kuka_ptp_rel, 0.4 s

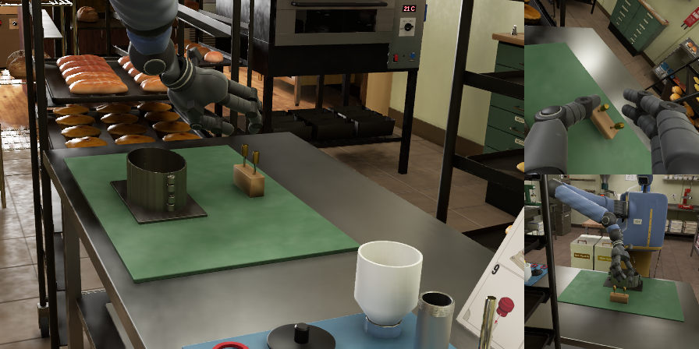R joints 115 47 -123 119 -35 -35 -166, 885 -177 138, 78 20 -59, 51 -76 41, 36, tips 0 -30 177, 15 28 178, -15 29 178. Torso joints 618. Camera 149 -1361 495, 53 79 -31, 84 -55 4

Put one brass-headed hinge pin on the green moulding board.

PTP_REL {A1 -0.38, A2 -1.03, A3 0.11, A4 -0.72, A5 -0.04, A6 -1.48, A7 0.18}
GRIP(35.9)
